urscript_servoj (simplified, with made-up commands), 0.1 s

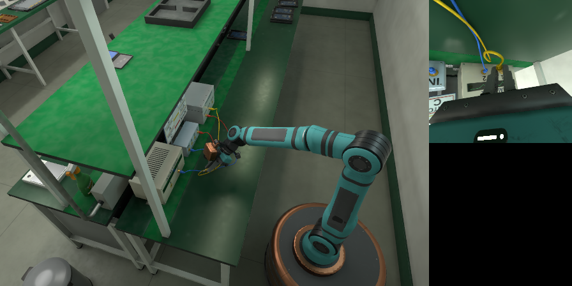R joints 46 0 121 56 52 -98, 589 -332 86, 68 24 -69, -32 95 1, 12. Camera 628 471 1177, -6 -66 -75, -99 12 -3
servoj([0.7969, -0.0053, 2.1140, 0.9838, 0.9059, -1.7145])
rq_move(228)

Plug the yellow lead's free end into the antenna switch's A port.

servoj([0.8278, -0.0039, 2.1174, 1.0062, 0.7572, -1.6023])
rq_move(255)
